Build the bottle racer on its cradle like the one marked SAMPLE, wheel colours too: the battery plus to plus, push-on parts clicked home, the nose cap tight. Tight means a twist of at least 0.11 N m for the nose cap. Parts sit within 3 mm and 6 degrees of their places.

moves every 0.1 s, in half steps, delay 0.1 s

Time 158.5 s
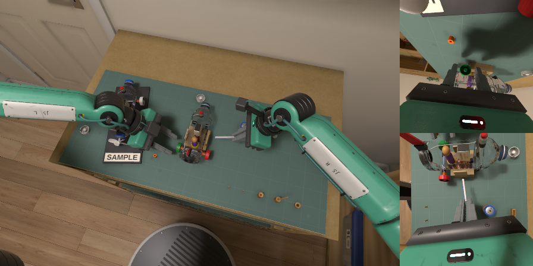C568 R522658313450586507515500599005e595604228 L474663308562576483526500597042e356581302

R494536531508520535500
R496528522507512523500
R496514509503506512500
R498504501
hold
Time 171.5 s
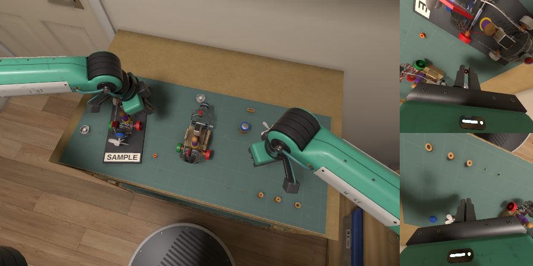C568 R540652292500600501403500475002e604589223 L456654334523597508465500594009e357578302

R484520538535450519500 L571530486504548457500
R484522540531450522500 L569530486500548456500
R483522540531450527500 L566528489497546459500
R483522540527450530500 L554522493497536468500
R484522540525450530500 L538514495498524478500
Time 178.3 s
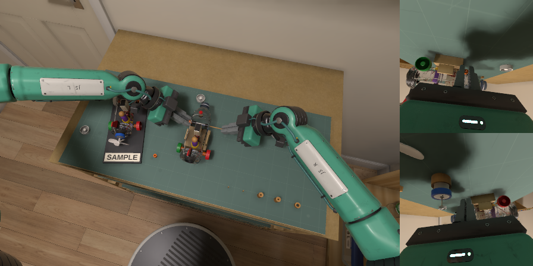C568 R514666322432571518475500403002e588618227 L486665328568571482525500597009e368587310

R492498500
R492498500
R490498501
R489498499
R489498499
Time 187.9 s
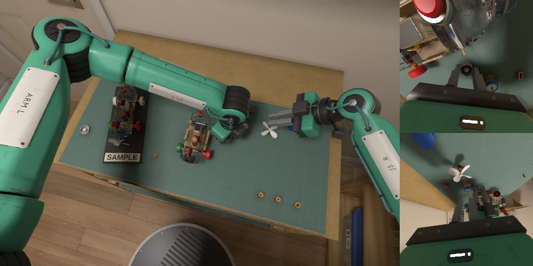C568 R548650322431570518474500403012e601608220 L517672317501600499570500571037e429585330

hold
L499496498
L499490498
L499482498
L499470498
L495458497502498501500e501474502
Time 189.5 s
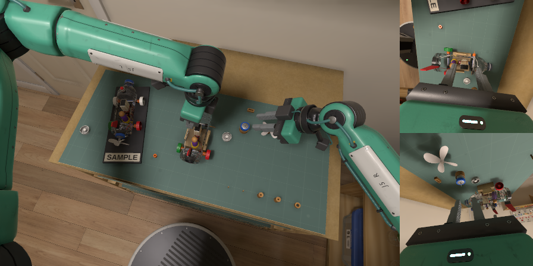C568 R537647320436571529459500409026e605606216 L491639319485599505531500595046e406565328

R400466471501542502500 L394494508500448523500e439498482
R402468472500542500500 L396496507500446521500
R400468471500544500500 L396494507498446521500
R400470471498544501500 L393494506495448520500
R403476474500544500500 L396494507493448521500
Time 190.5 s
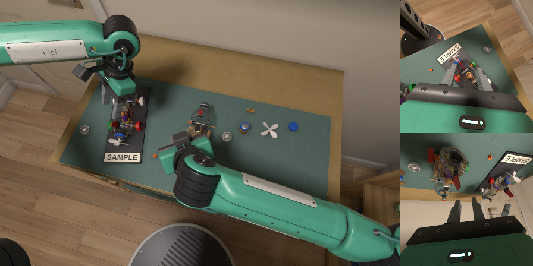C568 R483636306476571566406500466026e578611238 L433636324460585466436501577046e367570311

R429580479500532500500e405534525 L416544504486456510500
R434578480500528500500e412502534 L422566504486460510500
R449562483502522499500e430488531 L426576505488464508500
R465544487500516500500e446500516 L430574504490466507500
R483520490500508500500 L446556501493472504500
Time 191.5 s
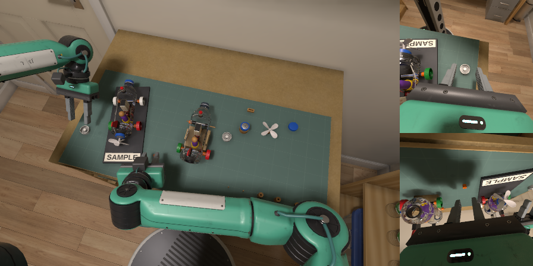C568 R459659300501570571400501500026e550618246 L398660327482570431403500525046e355576301

hold
hold
L501496496
L503496495
hold
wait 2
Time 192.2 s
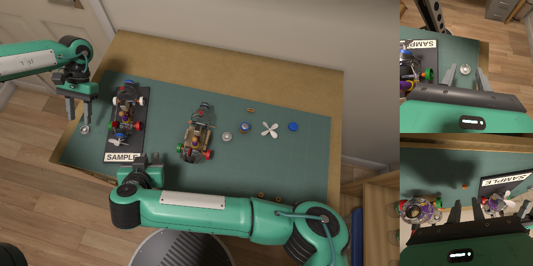C568 R459659300501570571400501500026e550618246 L398659327482571431403500526046e355576301

R501508502 L498506494
R502518506 L497518490
R501528510 L496530485501500502500
R502536514 L497538482
R501534512501500502500 L497534482
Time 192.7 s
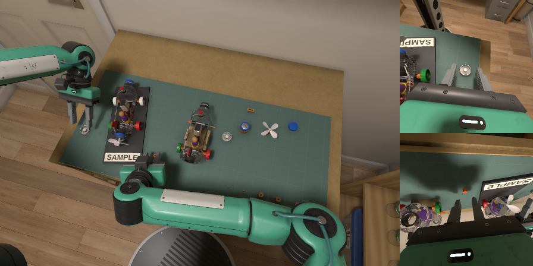C568 R459663301501571571400501500026e550620245 L398664326482570431403500526046e356577301

R500526508 L496524487
R499516504 L497514490
R501508502 L498508494
L501502496
hold
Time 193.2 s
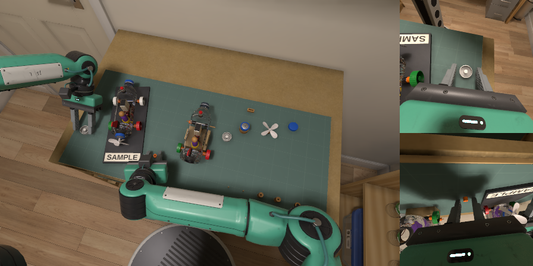C568 R460670304500570571400500500026e549622244 L397670323482570431403500526046e357578302

R499496498500500500474 L501496498502498499460
L499498498500498500460
L499498498500500500460
hold
hold
hold
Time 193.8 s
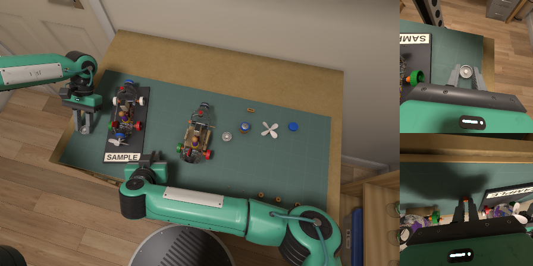C568 R459670304500571571400500500010e549622244 L397670323482571432403500525029e356578302

R501490498 L501490498
R501480498498502501500 L503478497502502499500
R511468501492510500500 L514460498508508498500
R520458505485520500500 L529444498515516496500
R531452508474532503500e486476517 L550432500524526491500
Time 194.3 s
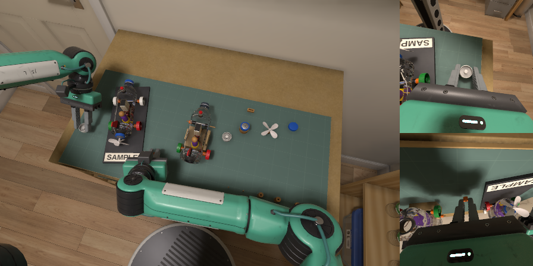C568 R461665305504574568400500505010e549621245 L399664323480574435404500529029e355577300

R543454511464540506500e488456524 L563426503530534487500
R548454513463544509500e490454524 L568424505532536482500
R548456513464546512500e496452522 L568424505532536480500
R547460511463546515500e498466515 L568426503531538478500
R548464513464546519500e505472509 L570432503529538477500
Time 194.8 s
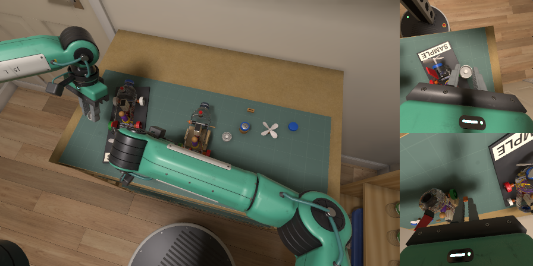C568 R472653309517592536410500543010e547611250 L416645325476592467419500558029e351575296

R548470513467546522500e515468508 L574454504528538473500
R548472513469546523500e523460508 L578478503527540469500
R548472513472544527500e532464503 L578504504525542466500
R546472514475544530500e537476498 L578524504524544462500
R548476513478546531500 L578540504522544460500
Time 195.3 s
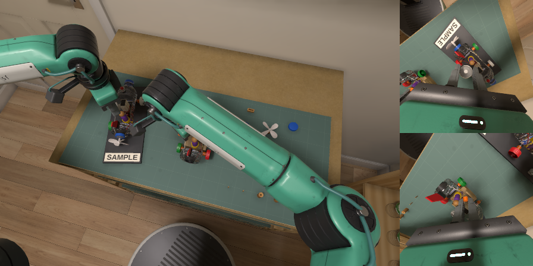C568 R485645313502600502436500577010e553602252 L437638327497600498447500585029e351574296

R546480514478546533500 L580548504517544460500
R545488512483544536500 L580552504514544456500
R547496511486546537500 L579552506512542455500
R547510511490546538500 L578552504508542454500e519502522
R548524513493544540500 L578554504502544456500e531502535
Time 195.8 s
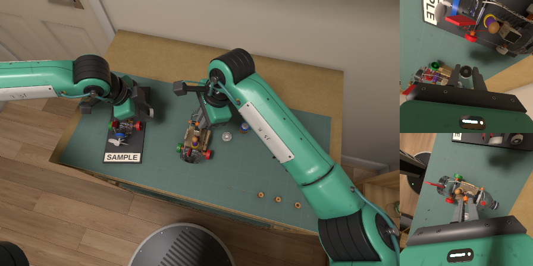C568 R498642317467594492476500597010e565607246 L459651328537593505486500599029e352575297

R546540514497542538500 L576554505500542456500e544508544
R545554512498542536500 L571550507499540459500e548526542
R540568509501540533500 L556540507497530468500e544534535
R534580509504536530500 L538528503495520476500e534534525
R524568505504526522500 L521514500498512486500e521520515
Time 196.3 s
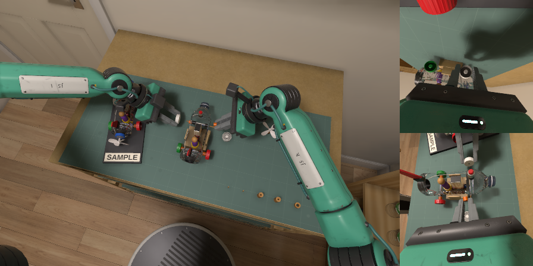C568 R510657321437577509515501599010e575627231 L477664330566574485521501598029e362580307

R517548501504516513500 Le510508507
R509522502502508508500
R504508499
hold
hold
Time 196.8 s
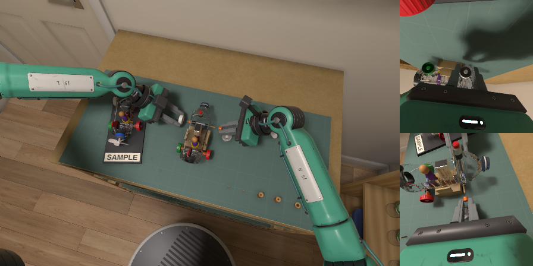C568 R513667322431570518525501597010e575636223 L479665331568571483524500597029e365582309

hold
hold
R499496496
hold
R499496496
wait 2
R499498498 L505498494
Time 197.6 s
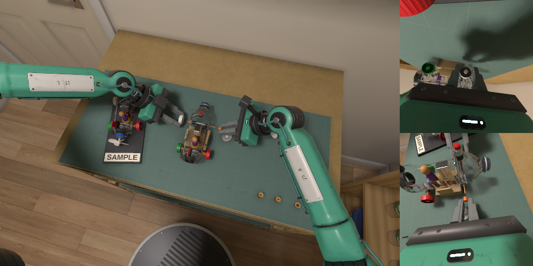C568 R513666322431570517525501597010e575636223 L479665331568571483524500597029e365582309

R496500499 L508498493
R491500498 L513498494
R489500499 L513498494
R492498500 L510498493500498500500
R494498500 L508498493
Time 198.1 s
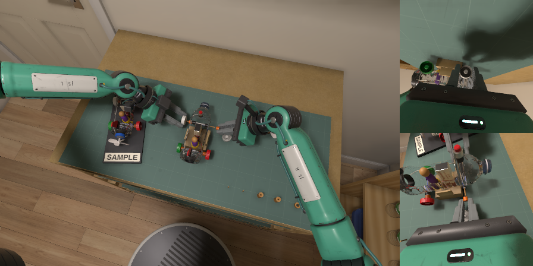C568 R511667322431570517525501597010e574636223 L481666330568571483524500597029e366582310

R493496498 L509496495
R493498498 L507496496
R496498499 L505496496
R496498499 L505496496
hold
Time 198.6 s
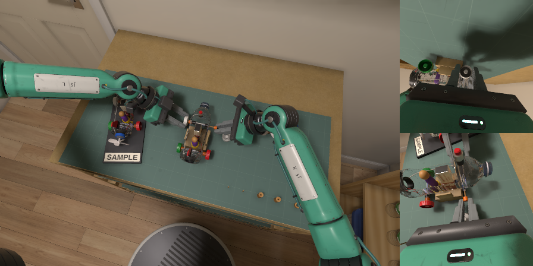C568 R509667323431570517525501597010e573636224 L483665329568571483524500597029e367582311

hold
hold
hold
hold
hold
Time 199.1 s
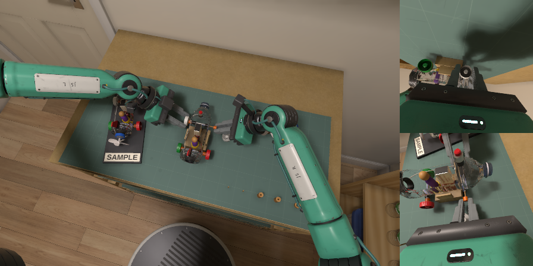C568 R509667323431570517525501597010e573636224 L483665329568571483524500597029e368582311

hold
hold
R497498497
R493498498
R490498501
R490498501
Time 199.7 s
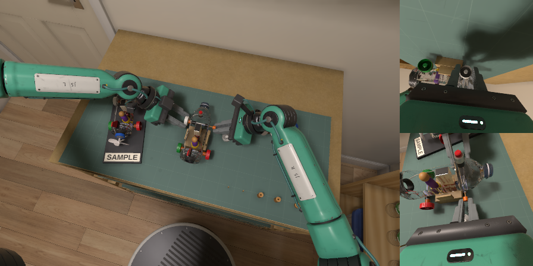C568 R508667323431570517525501597010e573636224 L483665329568571483524500597029e368582311

R492496500
R493498498
R495498497
hold
hold
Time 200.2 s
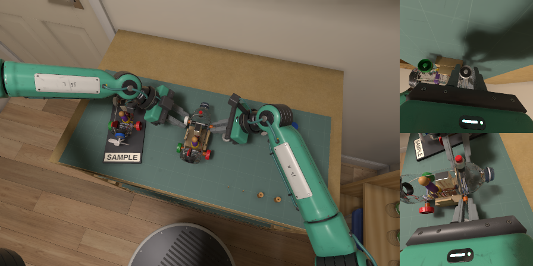C568 R506667324431570518525501597010e571636225 L483665329568571483524500597029e368582311

hold
R501498498502500499510
R501498498502500499507
hold
R503496497
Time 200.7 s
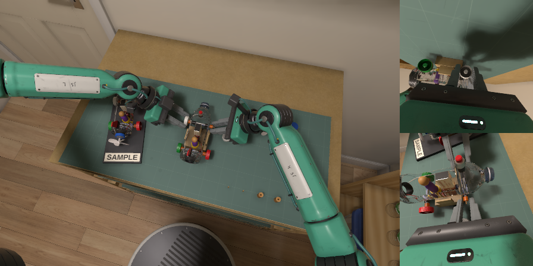C568 R506667324431570518525500597017e571636225 L483665329568571483524500597029e368582311

R509496495
R519496493
R528494488500502500500
R531488485501512502500
R530482483501524504529
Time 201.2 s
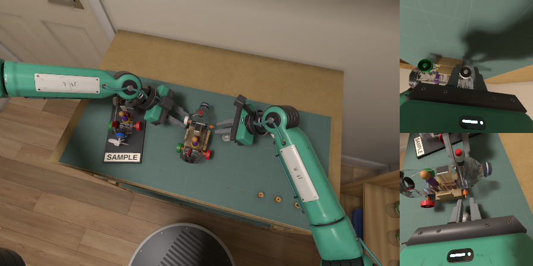C568 R510666322432570519527500596017e574636223 L483665329568571483524500597029e368582311

R527476480502532506500
R523474479504538505500
R521478479504540505500
R521486479504540505500
R518492482504536505500
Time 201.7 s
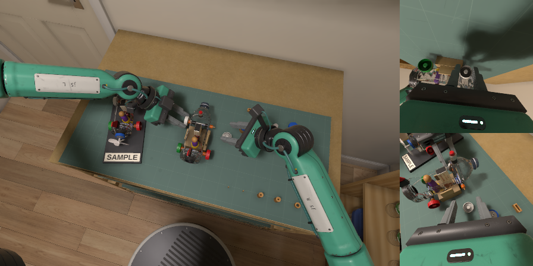C568 R517661318438567540554500584046e582641210 L483665329568571483524500597029e368582311

R512498484504528505500
R507500490501516504500
hold
hold
hold
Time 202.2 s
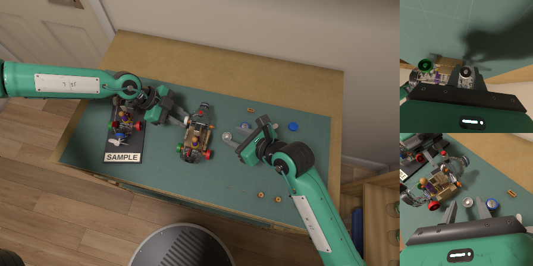C568 R520661315446565554571500571046e584646202 L483665329568571483524500597029e368582311

hold
R498506499
R495516504
R490528507
R488536510 L499498498
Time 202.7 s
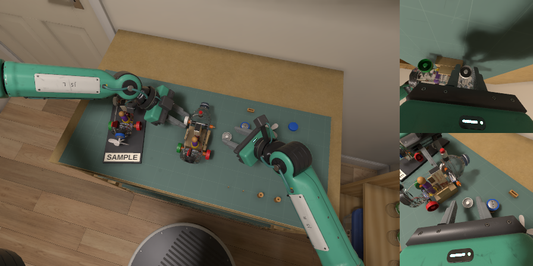C568 R519663316446565554570500571046e583646202 L483665329568571483524500597029e368582311

R490534509501500498500
R492524507
R494514502
R498508499
hold
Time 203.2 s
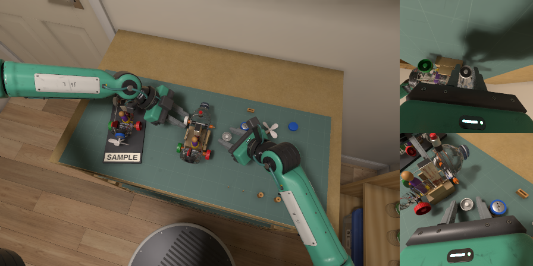C568 R517670319446565554570499571046e579648203 L483665329568571483524500597029e368582311

hold
R501498498500500500460
R501498498500500500460
R499496498500500500460
R499496498500500500490
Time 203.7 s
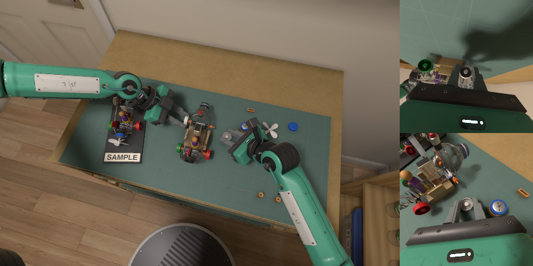C568 R517671319446565554570500571029e579649203 L483665329568571483524500597029e368582311

R501498498500500500490
R501498498500500500490
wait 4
R499490496
R499480496500496500500
R501470498496486495500
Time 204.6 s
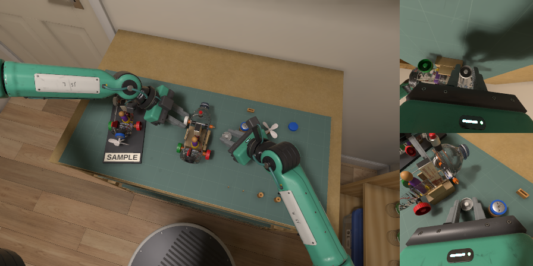C568 R516670319446565554570500571029e579648203 L483665329568571483524500597029e368582311

R499466498493474492500
R498472501490462486500
R498480501489454482500
R499482498490450480500
R499484498492448479500
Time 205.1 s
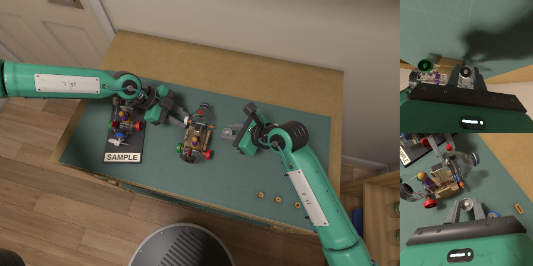C568 R516664319441572537552499585029e581638215 L483665329568571483524500597029e368582311

R499486498494448479500
R499486498496450478500
R499486498498450478500
R498486501500450477500
R498486499502450479500
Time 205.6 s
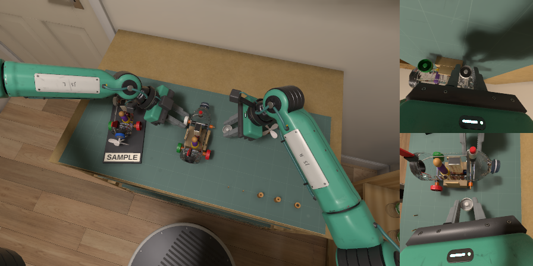C568 R516660319447585504506499600029e577622232 L483665329568571483524500597029e367582311

R499486498504450478500
R500486500508450479500
R500486500508452479500
R499486498511452480500
R498486499513450482500
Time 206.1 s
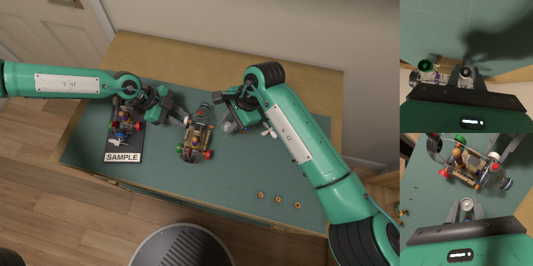C568 R515656320471594485455500589029e570610243 L483665329568571483524500597029e368582311

R498488499514450483500e484478517
R498486499514450483500e489480512
R499488498516450485500e496482507
R500488500519450488500
R499492498520450490500
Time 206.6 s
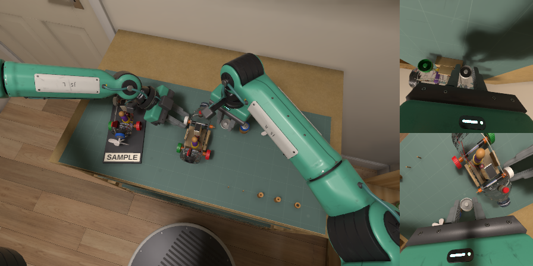C568 R515653320491599489422500562029e568603246 L483665329568571483524500597029e367582311

R499492498521450492500
R498490499521450494500
R498492499522450496500
R498492499522450498500
R499492498523452500500
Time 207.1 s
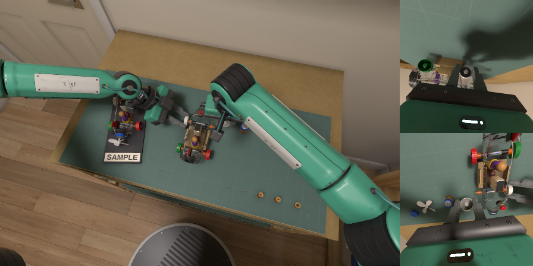C568 R514651321501600509401499514029e573600245 L483665329568571483524500597029e367582311

R499494498521452502500
R499496498521450502500
R498500499521450507500
R498502499521450508500
R500504500520450511500
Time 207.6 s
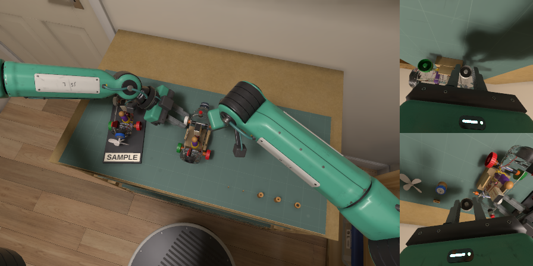C568 R514650321493596526404500472029e583601239 L483665329568571483524500597029e367582311

R499508498518450511500
R499510498518450513500
R498510499517450516500
R500510500515448516500
R499514498513448517500
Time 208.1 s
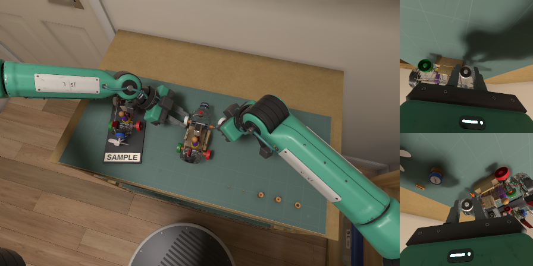C568 R513653322468589533428500431029e590607231 L483665329568571483524500597029e367582311

R498528499512450519500
R498544499511452518500
R498548499508462514500
R499540498505474511500
R499522498504486505500
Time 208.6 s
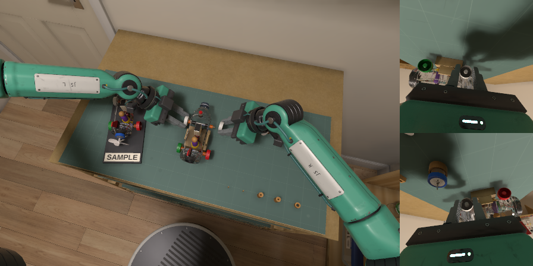C568 R513663322439577519469500405029e587618228 L483665329568571483524500597029e367582311

hold
R501498496
hold
hold
hold
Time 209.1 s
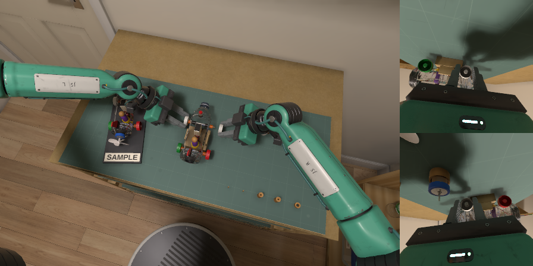C568 R513666322436575517475500403029e585620228 L483665329568571483524500597029e367582311

R501498498
hold
R501498498
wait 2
R496498499
R492498500499500498500
R488496501 L501498498499500498500
R488496501499498498500
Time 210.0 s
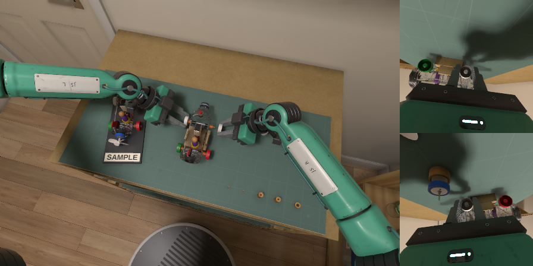C568 R512666323437576517475500403029e585619228 L483665329568571483524500597029e367582311

R489496499
R491496498 L501498496
R491496498
R494498500
R496498499
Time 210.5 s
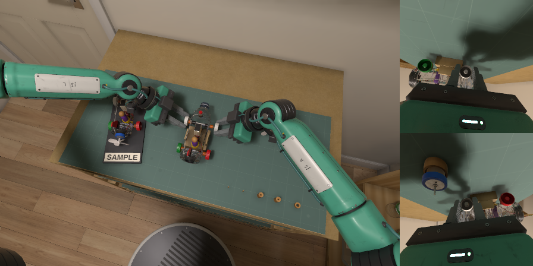C568 R509666323437576516476500403029e583619230 L483665329569570483524500597029e367583311

hold
R499496496
hold
hold
hold
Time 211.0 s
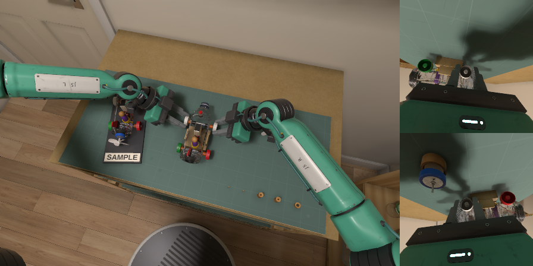C568 R508665324437576516476500403029e582619230 L483665329569570483524500597029e367583311

hold
R493498498 L505498496501500498500
R487498498501500502500 L510496493
R483496499 L514496492499502498500
R477494498501498504500 L518494491
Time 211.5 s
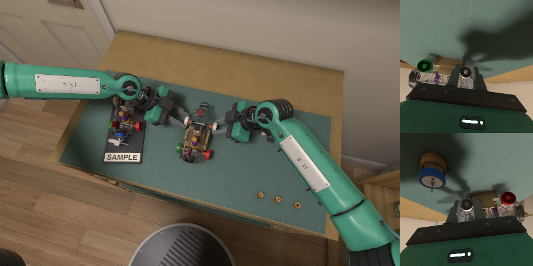C568 R508666324438577516476500403029e582619231 L483666329569570484523500597029e367583311

R470494498502498506500 L524494489499502496500
R466494499 L527494486
L527494486500502494500
hold
R468496499
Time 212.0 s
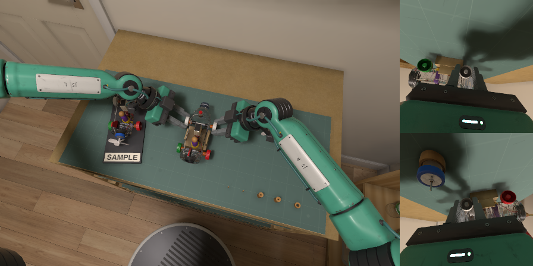C568 R508665324438577516475500403029e582619231 L484665329569570483524500597029e368583311

hold
hold
R472496498 L524494489
R474496497 L520494490
R479498498 L516496491499500498500
R485498498501500504500 L512498492
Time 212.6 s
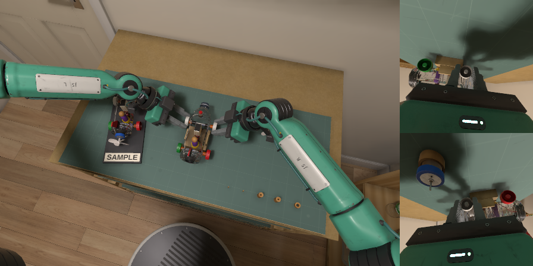C568 R507665324437576516476500403029e582619231 L484665329569570483524500597029e368583311

R491498498501500502500 L509498495
R495498497 L505498496500502500500
R497498497500500500500 L503498497
R501498498 L501498498
L501498496502500499500
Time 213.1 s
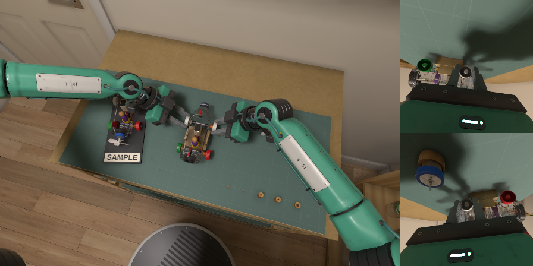C568 R508665324437576516475500403029e582619231 L484665329569570482524501597029e368583311

R501498498500500500513 L501498496502498499513
hold
hold
hold
hold
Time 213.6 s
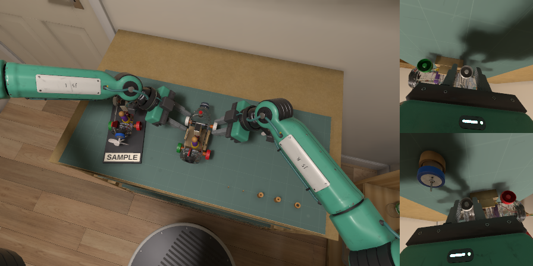C568 R508665324438577516475500403029e582619231 L484666329569570483524500597042e368583311

R499498496
R501498496
R507496496
R516490491 L499496498
R528484482500498500500 L494494500
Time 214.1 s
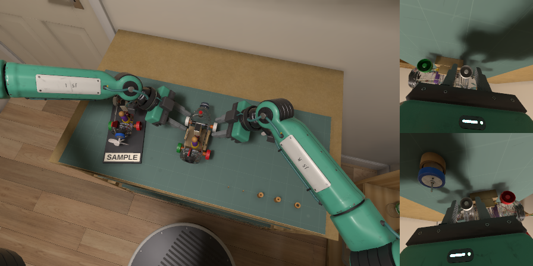C568 R508665324438577516475500403042e582619231 L484666329569570483524500597042e368583311

R539478470501496502504 L488490501501502502500
R548468451501492502500 L486476502501502504500
R555462432501488502500 L494456502502504508500e496480499
R557458423501486502500 L516434497504506513500e514472513
R556458421501486502500 L538416495506510521506e535466527
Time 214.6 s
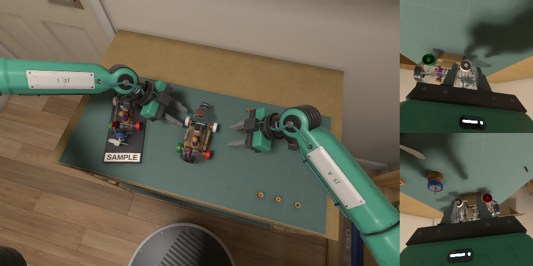C568 R519659313436576513481500402046e594617222 L482660330567572483525500597042e366580310

R556458421499486502500 L557412494508514527500e561460545
R556460421499484504500 L567422493511516532500e588454554
R556460421499484504500 L579444492514518535500e617454560
R558460419499486502500 L587468491517520539500e644452560
R558458421501486502500 L591494490520522540500e667454552
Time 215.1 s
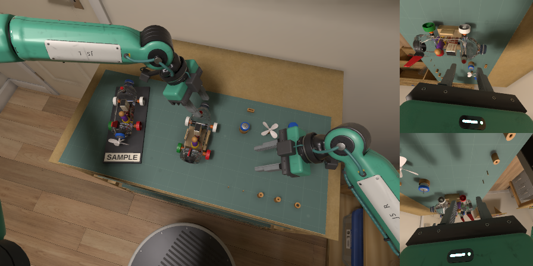C568 R534648293433574504494500400046e609613205 L497641329543588482538500592048e384569321

R556456421501484502500 L593512490522522539500
R554460420499484502500 L591524490524522539500
R556456421499486502500 L591524490526522538500
R556458421499486502500 L595526489528522538500
R554458422499486502500 L599528490532524539500
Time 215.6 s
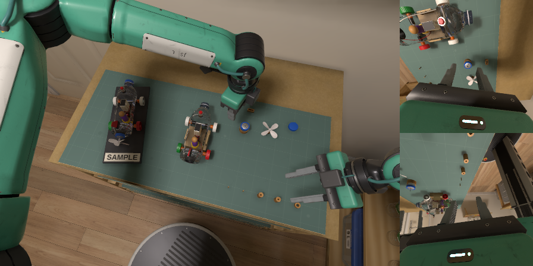C568 R552636270432573495508500400046e619608187 L525645327501600499558500581048e431560329

R554460422499484502500 L601530490534526538500e693504446
R556458421499484502500 L604530491535526536500e687514427
R554458422499486502500 L602530491537524535500
R550460427499486502500 L600530492539524533500
R538470443499488502500 L600530494542526530500e643578390
